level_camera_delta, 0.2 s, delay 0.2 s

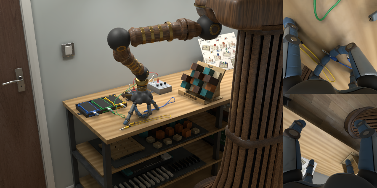R 885 655 2239, 0 100 0, -93 0 -38, 195, tips 0 -110 179, 109 0 179, 0 109 179, -109 0 179. L -4 937 1834, -1 100 -1, -70 0 72, 5, tips 0 13 162, 135 0 167, 0 -12 160, -138 0 164. Base. Camera 938, 0 39 92, 100 1 0

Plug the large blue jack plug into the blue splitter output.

R499500500t500500500i500500500m500500500r500500500 L502484504501499499495t500494496i495500504m500506497r511500508 B500500500
